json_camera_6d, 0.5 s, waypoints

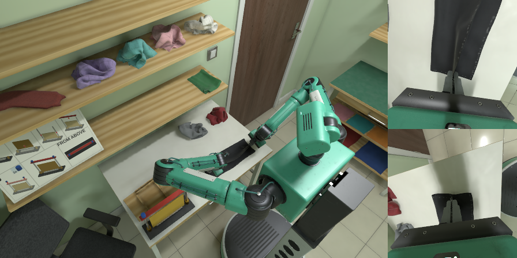R 381 100 1666, -18 40 90, 56 79 -25, 2. L 98 256 1546, -19 39 90, 54 81 -24, 2. Base. Camera 1405, -1 -63 -77
{"right": {"position": [0.381, 0.100, 1.666], "rotation": [0.810, -0.460, 0.365, 0.560, 0.791, -0.246], "gripper": 0.002}, "left": {"position": [0.098, 0.256, 1.546], "rotation": [0.817, -0.442, 0.370, 0.543, 0.806, -0.236], "gripper": 0.002}, "base": [0.000, 0.000, 0.000]}

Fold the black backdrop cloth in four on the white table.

{"right": {"position": [0.391, 0.122, 1.673], "rotation": [0.809, -0.459, 0.366, 0.551, 0.810, -0.201], "gripper": 0.000}, "left": {"position": [0.108, 0.279, 1.552], "rotation": [0.821, -0.437, 0.369, 0.527, 0.828, -0.191], "gripper": 0.000}, "base": [0.000, 0.000, 0.000]}
